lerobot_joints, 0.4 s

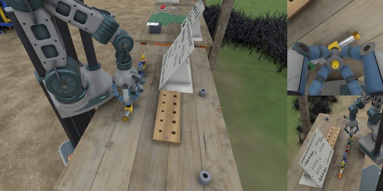R joints 13 -87 -11 145 0 46 -161, 285 170 102, 0 0 -100, -58 -81 0, 40, tips 0 -29 157, 29 0 157, 0 29 157, -29 0 158. Torso joints 580. Base. Camera 776 -108 588, -61 46 -65, 61 79 -2
{"j1.pos": 13.4, "j2.pos": -86.6, "j3.pos": -10.6, "j4.pos": 144.5, "j5.pos": 0.2, "j6.pos": 46.1, "j7.pos": -161.4, "grip.pos": 25, "thumb_x.pos": 0.0, "thumb_y.pos": -29.4, "thumb_z.pos": 157.5, "index_x.pos": 29.3, "index_y.pos": 0.0, "index_z.pos": 157.1, "middle_x.pos": 0.0, "middle_y.pos": 29.3, "middle_z.pos": 157.5, "ring_x.pos": -29.0, "ring_y.pos": 0.0, "ring_z.pos": 157.7, "t1.pos": 580.2, "forward.pos": 0.0, "left.pos": 0.0, "turn_left.pos": 0.0}

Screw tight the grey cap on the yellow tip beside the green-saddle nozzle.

{"j1.pos": 13.4, "j2.pos": -86.6, "j3.pos": -10.6, "j4.pos": 144.5, "j5.pos": 0.2, "j6.pos": 46.1, "j7.pos": -161.2, "grip.pos": 15, "thumb_x.pos": 0.0, "thumb_y.pos": -20.8, "thumb_z.pos": 157.5, "index_x.pos": 22.9, "index_y.pos": 0.0, "index_z.pos": 158.1, "middle_x.pos": 0.0, "middle_y.pos": 21.2, "middle_z.pos": 157.5, "ring_x.pos": -24.5, "ring_y.pos": 0.0, "ring_z.pos": 157.8, "t1.pos": 580.2, "forward.pos": -0.1, "left.pos": 0.0, "turn_left.pos": 0.0}
